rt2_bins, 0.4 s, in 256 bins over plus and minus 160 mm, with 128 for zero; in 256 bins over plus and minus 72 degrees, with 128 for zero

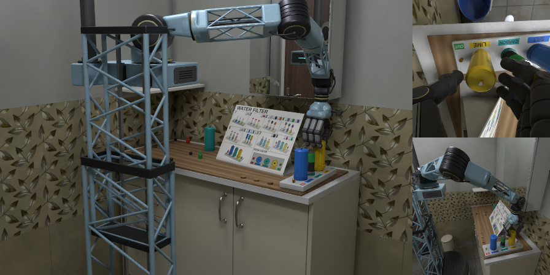R 690 -407 1031, 0 1 -100, -98 19 0, 64, tips 0 -45 176, 30 42 178, 0 42 178, -30 42 178. Base. Camera -1356 -1179 1493, 81 54 -20, 56 -83 0

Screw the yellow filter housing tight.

0 130 128 128 128 128 128 193 128 134 128 128 122 128 128 126 128 128 122 128 128 128 128
